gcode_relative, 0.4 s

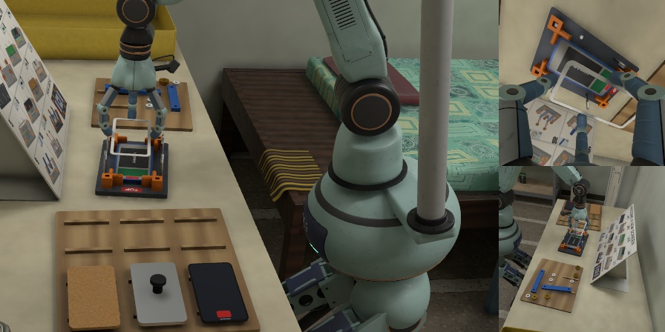R 422 -77 104, 1 0 -100, 13 99 0, 85, tips 0 -48 146, 46 26 147, -44 25 146. Base. Camera 607 1414 837, -25 -85 -47, -97 23 11

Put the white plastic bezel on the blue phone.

G91 G1 X-11.4 Y-24.9 Z-42.5 A0.1 B0.0 C-0.7 S81.2
